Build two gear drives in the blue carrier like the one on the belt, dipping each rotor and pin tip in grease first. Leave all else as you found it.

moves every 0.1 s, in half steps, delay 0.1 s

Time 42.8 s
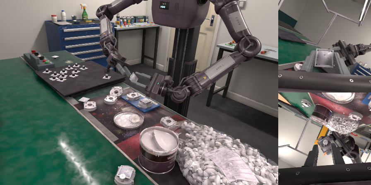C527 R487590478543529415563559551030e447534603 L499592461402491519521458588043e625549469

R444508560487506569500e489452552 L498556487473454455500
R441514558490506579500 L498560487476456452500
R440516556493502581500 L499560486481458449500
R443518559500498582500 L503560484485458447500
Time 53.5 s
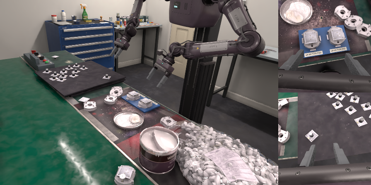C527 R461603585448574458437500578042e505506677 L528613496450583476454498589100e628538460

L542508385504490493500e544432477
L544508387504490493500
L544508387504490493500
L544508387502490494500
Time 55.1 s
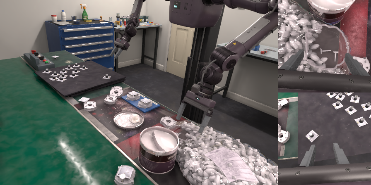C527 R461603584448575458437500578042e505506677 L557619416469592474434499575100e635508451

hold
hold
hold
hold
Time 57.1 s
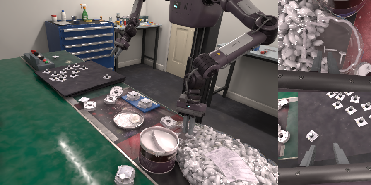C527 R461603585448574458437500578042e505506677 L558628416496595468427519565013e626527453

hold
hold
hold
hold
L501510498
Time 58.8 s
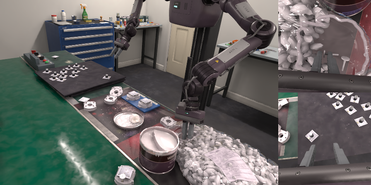C527 R461603585448575458437500578042e505506677 L557636414497595468427520565013e624532454

hold
hold
hold
hold
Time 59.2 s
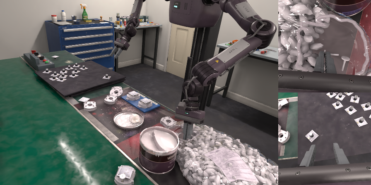C527 R461603585448575458437500578042e505506677 L557636414497595468427520565002e624532454

hold
hold
hold
hold
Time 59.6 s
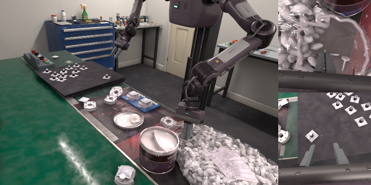C527 R461603585448575458437500578042e505506677 L557636414497595468427520565002e624532454

hold
hold
hold
hold
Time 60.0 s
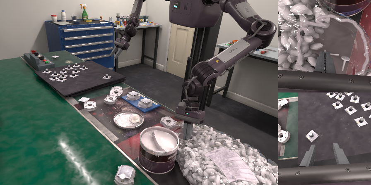C527 R461603585448575458437500578042e505506677 L557636414497595468427520565002e624532454

hold
L502482501
L502466504
L502450504
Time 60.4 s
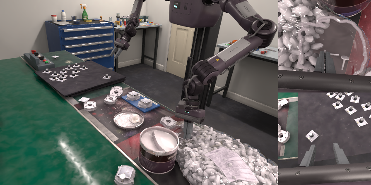C527 R461603584448575458437500578042e505506677 L557632414497595468427520565002e625530454

L499442507500502500500
L481458528501514498500
L458482557501526498500
L440500578501534498500
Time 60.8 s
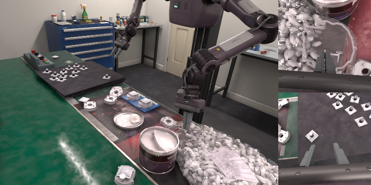C527 R461603585448575458437500578042e505506677 L551624422493595469437520575002e626527452

L431512591503540500500
L426516597502544501500
L428518597500544503500
L432516592499542502500
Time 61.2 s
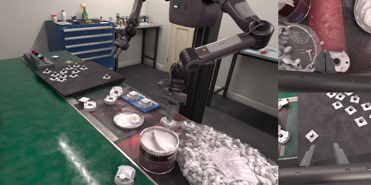C527 R461603585448575458437500578042e505506677 L537627441485595473461519590002e620534455

L440514583499536502500
L456516560499526502500
L473522537499516502500
L490526518500508500500
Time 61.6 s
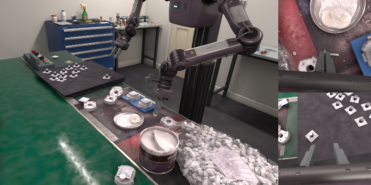C527 R461603585448575458437500578042e505506677 L526632455479595476481520596002e614540457

L500528506
L503518500
hold
hold
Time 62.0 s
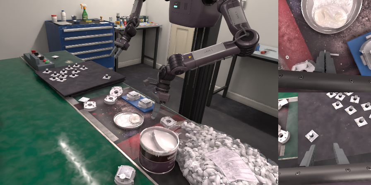C527 R461603585448575458437500578042e505506677 L526635455479595476481520596002e613541458

hold
hold
hold
hold
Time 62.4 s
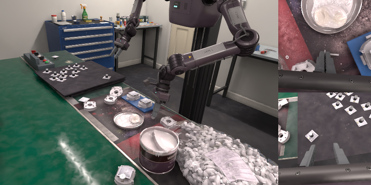C527 R461603585448575458437500578042e505506677 L526635455479595476481520596002e613541458

hold
hold
hold
L503498500499500502520
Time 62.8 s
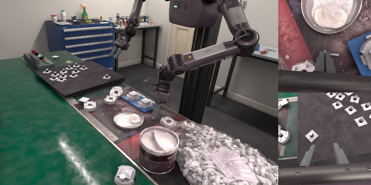C527 R461603585448575458437500578042e505506677 L526635455479595476481520596002e613541458

hold
hold
hold
hold
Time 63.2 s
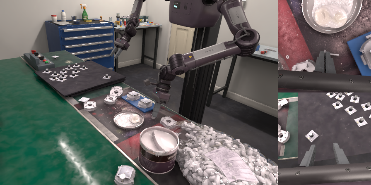C527 R461603585448574458437500578042e505506677 L526635455478595476481520596013e613541458

hold
hold
hold
hold
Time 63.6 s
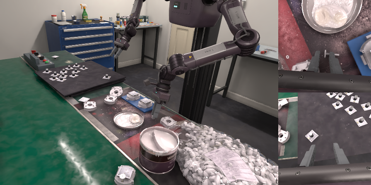C527 R461603585448575458437500578042e505506677 L526635455478595476481520596022e613541458

hold
hold
hold
hold
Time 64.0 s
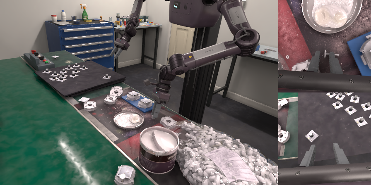C527 R461603585448575458437500578042e505506677 L526635455478595476481520596022e613541458

hold
hold
hold
hold
hold
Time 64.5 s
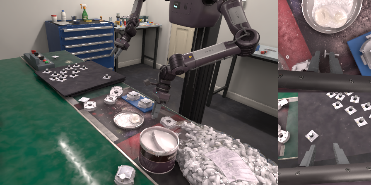C527 R461603585448575458437500578042e505506677 L526635455478595476481520596022e613541458

hold
hold
hold
hold
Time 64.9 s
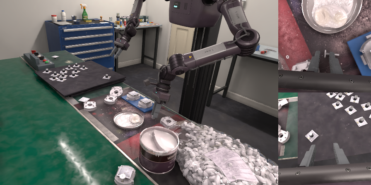C527 R461603585448575458437500578042e505506677 L526635455478595476481520596022e613541458

hold
hold
hold
hold
